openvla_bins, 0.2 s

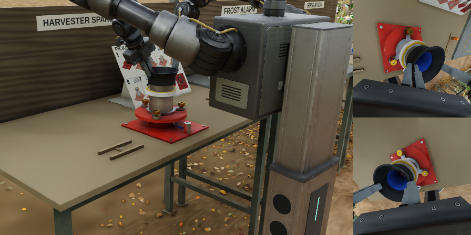R -5 -206 1592, -23 96 15, 73 6 68, 0. L -102 -170 1518, 35 73 59, 68 -63 38, 4. Base. Camera 565, 3 -95 -33

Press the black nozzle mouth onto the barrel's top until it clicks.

129 133 130 128 128 128 5 128 133 130 128 128 128 5 128 128 128
